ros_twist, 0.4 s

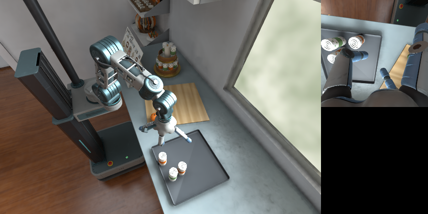R 330 -454 968, 0 0 -100, 62 79 0, 54, tips 0 -36 158, 124 0 138, 0 37 157, -124 0 138. Base. Camera 177 -813 1683, 22 59 -78, 93 -37 -2

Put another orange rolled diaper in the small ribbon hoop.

twist: {linear: {x: -0.080, y: -0.149, z: -0.024}, angular: {x: 0.02, y: -0.01, z: 0.08}}
gripper: {position: 0.054}
thumb: {thumb_x: 0.000, thumb_y: 0.000, thumb_z: 0.000}
index: {index_x: 0.000, index_y: 0.000, index_z: 0.000}
middle: {middle_x: 0.000, middle_y: 0.000, middle_z: 0.000}
ring: {ring_x: 0.000, ring_y: 0.000, ring_z: 0.000}
cmd_vel: {linear: {x: 0.000, y: 0.000}, angular: {z: 0.000}}
